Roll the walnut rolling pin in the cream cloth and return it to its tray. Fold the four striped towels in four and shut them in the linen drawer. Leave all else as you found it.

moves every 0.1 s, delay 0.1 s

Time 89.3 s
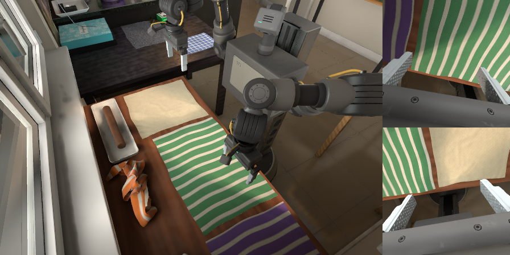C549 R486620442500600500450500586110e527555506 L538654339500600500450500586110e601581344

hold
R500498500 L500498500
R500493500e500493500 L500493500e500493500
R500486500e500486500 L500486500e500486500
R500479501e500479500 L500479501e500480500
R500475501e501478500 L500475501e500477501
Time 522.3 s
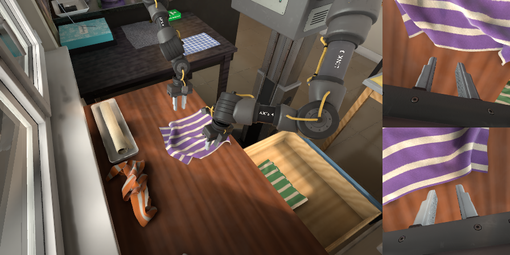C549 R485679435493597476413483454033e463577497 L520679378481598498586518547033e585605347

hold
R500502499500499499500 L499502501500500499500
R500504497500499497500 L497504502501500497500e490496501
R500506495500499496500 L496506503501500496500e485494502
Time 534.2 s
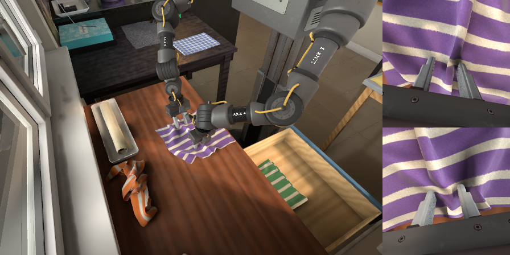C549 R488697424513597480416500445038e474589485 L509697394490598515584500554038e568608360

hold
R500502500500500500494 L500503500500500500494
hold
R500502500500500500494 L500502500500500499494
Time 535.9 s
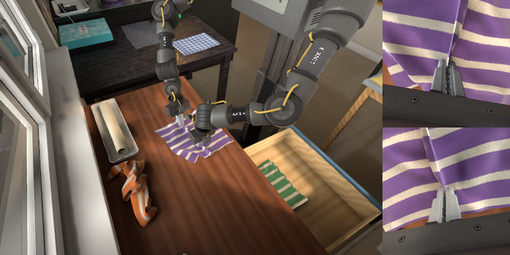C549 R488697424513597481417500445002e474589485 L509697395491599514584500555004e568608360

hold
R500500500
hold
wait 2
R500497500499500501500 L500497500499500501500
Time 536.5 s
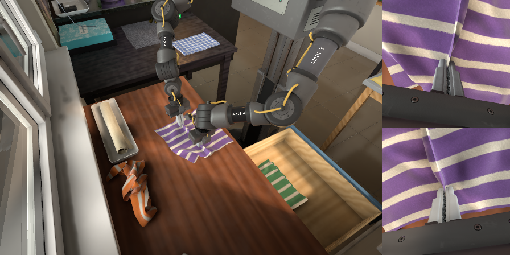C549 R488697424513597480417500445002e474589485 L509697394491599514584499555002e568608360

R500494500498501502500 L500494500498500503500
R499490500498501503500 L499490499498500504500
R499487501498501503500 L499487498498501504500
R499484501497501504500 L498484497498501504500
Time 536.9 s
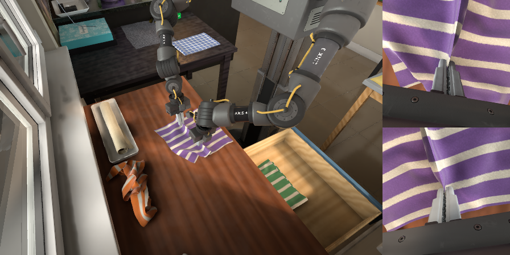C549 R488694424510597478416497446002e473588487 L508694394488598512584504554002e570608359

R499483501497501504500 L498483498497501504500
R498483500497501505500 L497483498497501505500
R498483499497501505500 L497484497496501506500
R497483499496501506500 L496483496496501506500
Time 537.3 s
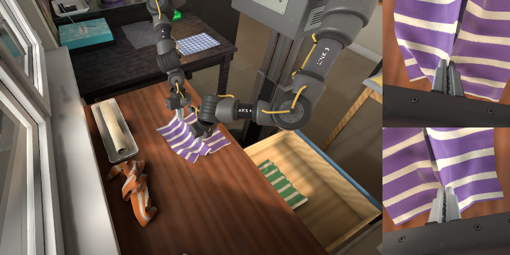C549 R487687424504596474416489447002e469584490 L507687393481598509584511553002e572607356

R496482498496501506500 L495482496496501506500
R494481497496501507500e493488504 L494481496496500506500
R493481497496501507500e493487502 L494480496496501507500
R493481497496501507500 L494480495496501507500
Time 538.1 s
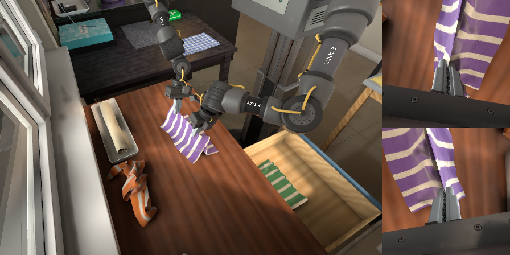C549 R483672422486592463418468451002e464576494 L502672390464593499581532549002e575603350

R490482495496501506500 L490482493496501507500
R488480494496501506500 L488481492496501507500
R487480493497501507500 L487480491496501507500
R486481494497501507500e496487498 L487480490496500506500
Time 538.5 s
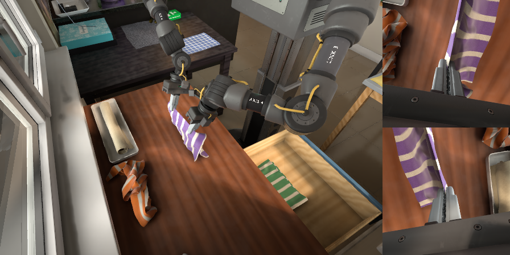C549 R479666420479589459421460454002e462573495 L499666388457590495579540546002e575601348

R486482494497501507500 L487482490496500506500
R487483494496501506500 L487483491496501506500
R489486495497501506500 L489486492497501506500
R491489497497501505500 L492489494497501505500
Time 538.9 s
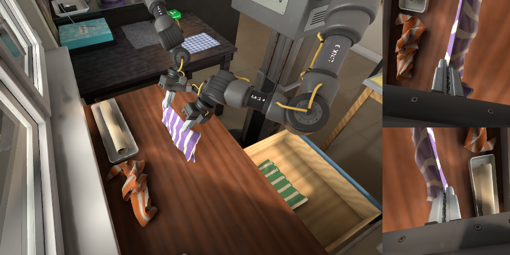C549 R473658416470584455424450457002e460569495 L493657384449585491575550543002e575598346

R494493498498501504500 L495493495497500504500
R496497500 L498496497
hold
R499500501500500501500
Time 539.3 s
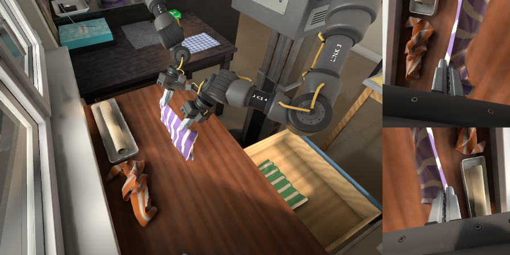C549 R471655415467582453426446459002e460567495 L491655383445583489573555541002e576598344

hold
hold
L501501499
hold
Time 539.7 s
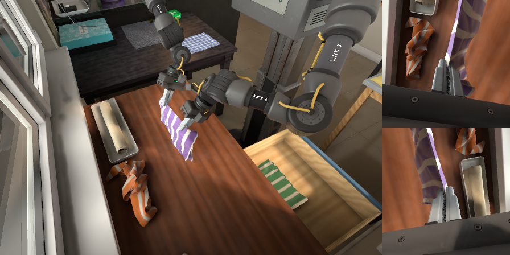C549 R471655415466581453427445459002e460567495 L491655383445582489573555541002e576598344

hold
hold
hold
hold
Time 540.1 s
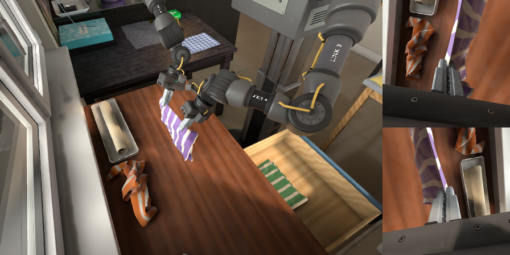C549 R471655415466581453427445459002e460567495 L491655383445583489573555541002e576598344

hold
hold
hold
hold
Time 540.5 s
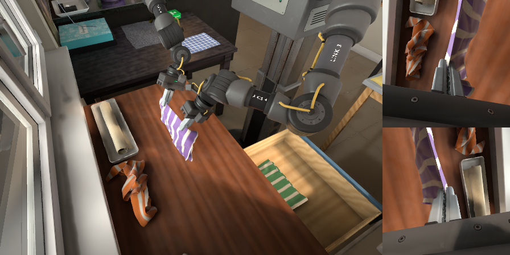C549 R471655415466581453427445459002e460567495 L491655382445583489573555541002e576598344

hold
hold
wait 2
R502502502 L503502500
R506504503500501501500 L506504502500500501500
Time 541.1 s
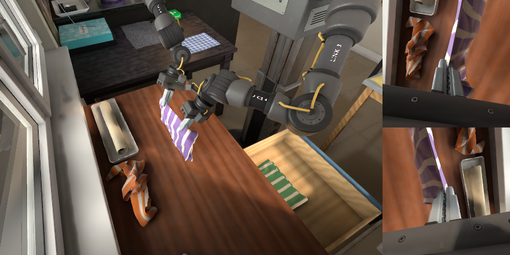C549 R471655415466581453427445459002e460567495 L491655382445583489573555541002e576598344

R512507504499501502500 L511507504499500502500
R517509505499500502500 L516509505
R521510507499500502500e505511496 L520510506499500502500e517504496
R522511508499500502500e506511495 L521511508499501502500
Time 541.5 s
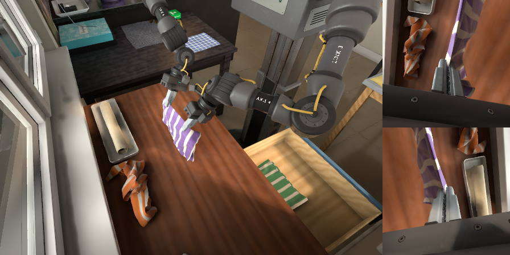C549 R475657416464580452428444460002e461570494 L494657384443581488572556541002e580599344

R521512508499500502500 L521512509499500502500
R519512508499500502500 L519512509499500502500
R518512509499500502500 L518512509499500502500
R517512510499500503500 L516512510499500503500
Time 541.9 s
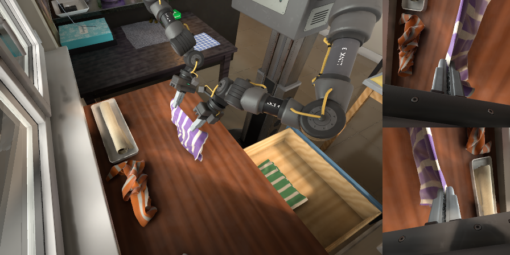C549 R483661419462579451429441461002e464575493 L502661387441580487571558540002e586601343

R516512509499500503500 L515512510499500503500
R516513509498500503500 L516514510498500503500
R515514509498500503500 L516514509498501503500
R515515510498500503500 L516514509498500503500
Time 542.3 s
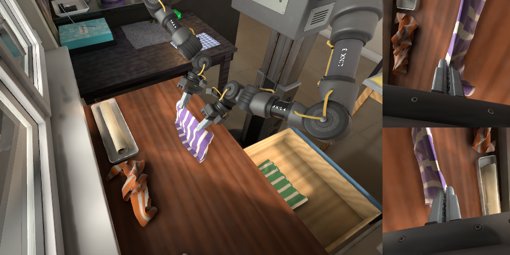C549 R490666423459576450431438462002e466580492 L508667391439578485569561539002e590602342

R515514509 L514513508499500503500
R515514508499500502500 L514514508499500503500
R514514508499500503500 L514514507498500503500
R514514508498500503500 L514514508498499503500
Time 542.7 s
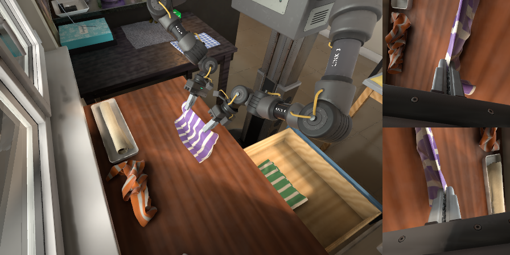C549 R496672426457574448433435463002e469583487 L515672394436575485567564537002e588603343

R513513508498500503500 L513513507498499503500
R513513507498499502500 L511513507499500503500
R513512505e509515500 L509510505499501503500
R509508503e503527523 L506507503
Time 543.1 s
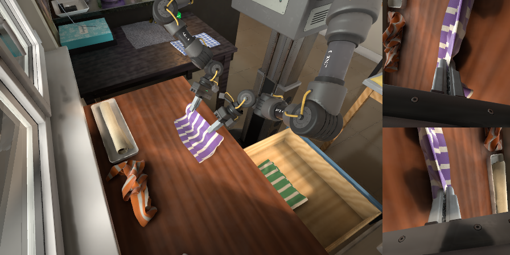C549 R501678430454571446436432464002e475584479 L520678398433573483564568536002e587607348

R505507504499500501500e504535534 L505506503500500501500e507509506
R502505504e510532526 L503505504500500501500e510509507
R503506505498499502500e516531520 L506507504500500502500e510510508
R506509504498499503500e519528513 L509510504499500503500
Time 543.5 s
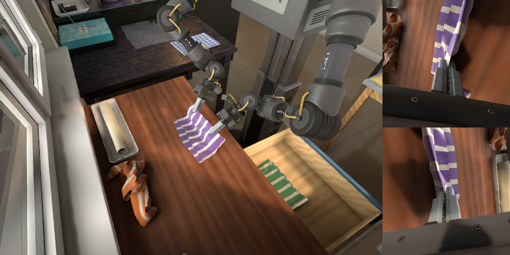C549 R504681431454571446436432464002e477597491 L522681399432571483563569535002e589611351

R509511505498499503500e522527508 L511512505499501503500
R510512505497500503500e523526506 L510513505499501503500
R509512506497500502500e521523507 L510512506
R509511506498499502500e519520507 L509510506499500502500e512511510
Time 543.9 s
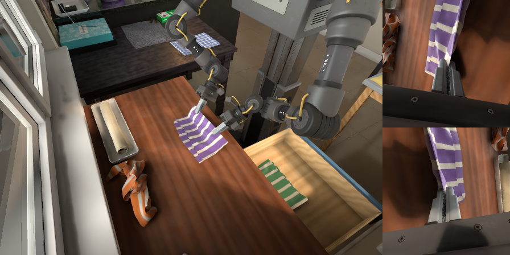C549 R508685433453568444439429465002e485608496 L526685401429568483561572534002e592615355

R509510506498499502500e518518508 L510510506499501502500e516511510
R510510506498499502500e518516508 L510509505500501503500e517510510
R510509506498499502500e517515507 L511509505500501503500e515509509
R510509506498499502500e516514507 L511509506500501503500e515509509
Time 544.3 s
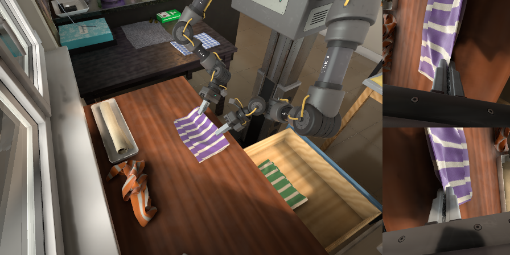C549 R511689435452566442441427467002e492615499 L529689403427567483560573533002e597619359

R509509506e515513507 L510508506e515509509
R509507506498499502500e514511508 L509507505500501502500e515507509
R508506505e513510509 L508506504499501502500e512505507
R506504504498499501500e510508509 L506505503499501502500
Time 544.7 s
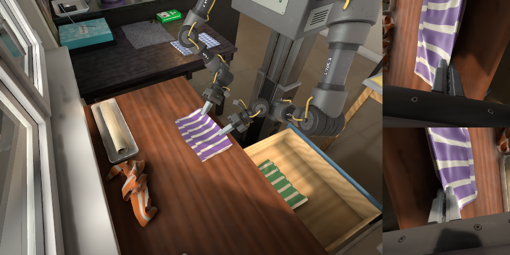C549 R515693438451563439443425468002e498620502 L534693406425564484557575532002e603622362

R503503502e507506509 L504503502500501502500
R501502500e504504508 L501502502
R500501499499499500500e503503507 L499501502
R501500497e502503507 L498500503501501500500
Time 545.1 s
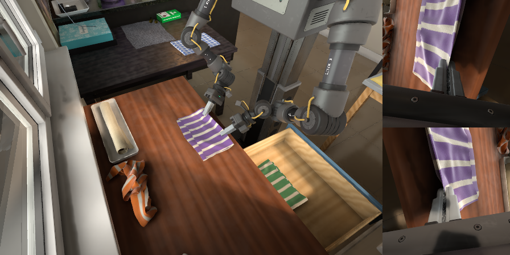C549 R517694438451561438444424468002e501623505 L535694407423562485556577531002e605623364

R503500496499499500500e503503506 L498500504
R504500495499499500500e504503505 L497500505501501501500
R503500495499499500500e503503505 L497500506
R502500495499499500500e503503505 L497499505
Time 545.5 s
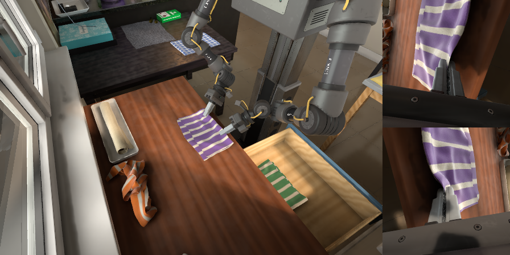C549 R518694437452561436444423469002e502624508 L535694408423562487556577531002e604623364

R502500497e503503506 L498499504500501500500
R502500498499499500500e503503506 L498500503
R502500498e502502505
Re501501503
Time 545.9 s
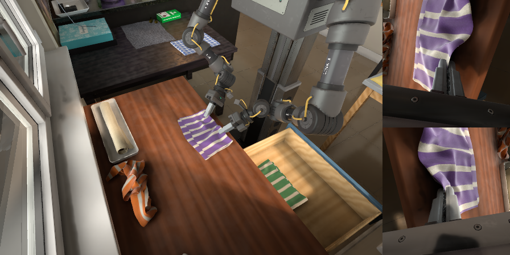C549 R519694436453560435444423469002e503625510 L534694410422562488556577531002e603624365

hold
hold
hold
hold
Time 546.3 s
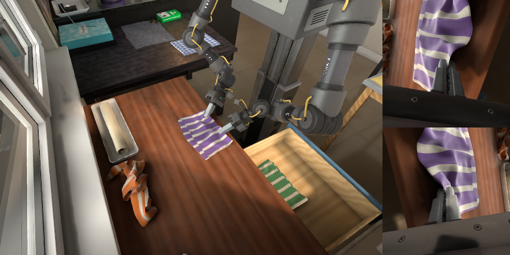C549 R519694435454560435444423469002e504625511 L534694410422562488556577531002e603624365

hold
R500500500500500500510 L500499500501500500510
R500499500500500500506e501501504 L500499500501500500506
Re502502505
hold
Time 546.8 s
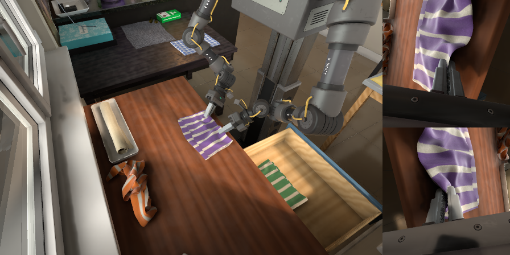C549 R519694435454560435444423469012e504625511 L534694410422562488556577532004e603624365

hold
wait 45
R500499500500500500506 L500499501500500500506
R500498500e502501505 L500498500
R501497501e503502508 L501497501
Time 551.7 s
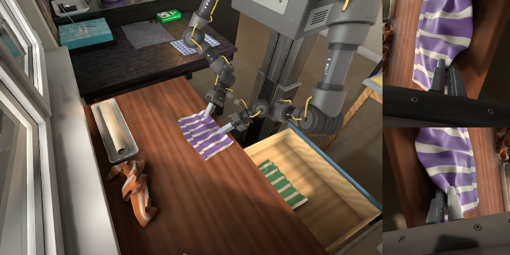C549 R519694435454560435444423469007e504626512 L534694410422562488556577532006e603624365

R502497503e504503509 L503496500
R504495504e505504508 L506495502
R506494506e506504510 L509494501e511501500
R508492508e507504510 L511493502e515502501
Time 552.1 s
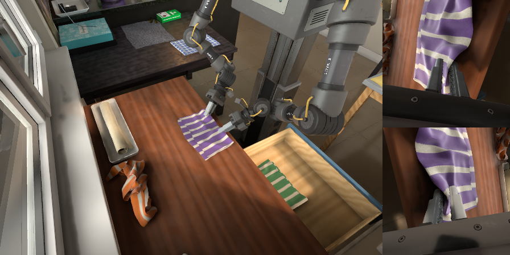C549 R520693436454560435444423469013e505627515 L535692410422562488556577532012e604623364

R508492509e507504511 L512492502e517502501
R507492509e507504511 L511491502e516501501
R503492508e505503512 L508491501e514500501
R500492507501501499500e502501512 L504491499501498500505e510500500
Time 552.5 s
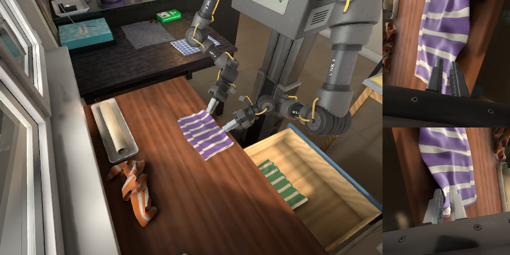C549 R523689439454560435444423469013e508628519 L539689411422562488556576532012e610624365

R496491506502501498500e499500512 L501491498504495498500e509500500
R492491506502502498503e496498513 L498490496507491496508e507500499
R489491507503502497500e495498516 L496488495510489495500
R486491508504502497504e494497519 L494488494511487495504
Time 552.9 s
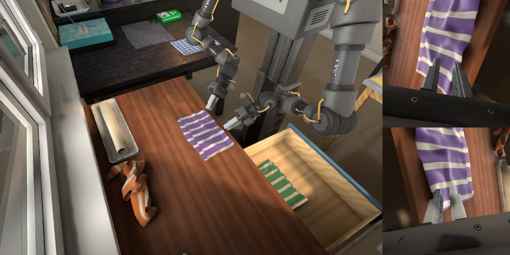C549 R521686442454563437442425468013e508628524 L540686410425565486556573539021e614624364

R483491508504502496500e493496521 L493489493511486494500
R481491509504503496500e490493518 L492490494511485494505
R479491509504503496500e484491514 L492492494512486494500
R479492508504502496503 L492495495511486495504
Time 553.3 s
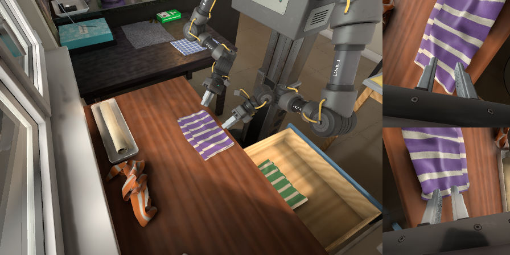C549 R515682445456568442437430466017e505627532 L538681407433573484552561560030e613623364

R479493508504502496500 L492498495510486495500
R480493508504502496500 L491499498509486495504
R478494509504502496500 L490499499509486495500
R476494509504501497503 L490499500508486495504
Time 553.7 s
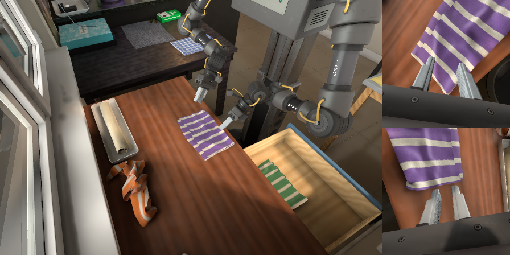C549 R507679449458574448433436464020e497622536 L534680406442579482542548577038e609623363

R474495510503501497500 L490499501509486495500
R472494509503501497500 L489499502509486496505
R470494510503501496500 L489499502509486496500
R469494510503501496500 L489499503509486496504
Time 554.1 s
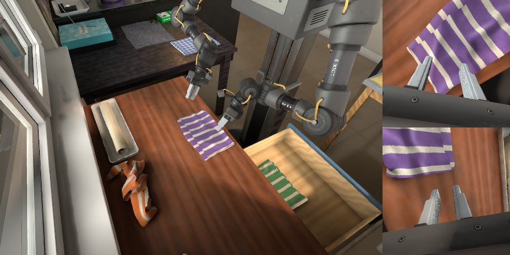C549 R496677452460578452429440462023e488614544 L530680406451585482528535589047e608625367

R469495511503500497500 L489499503508486495500
R468495510504500497503 L489499503508486495504
R469496510504500496500 L489499503508486496500
R471497509504501496505 L491501502508486496505
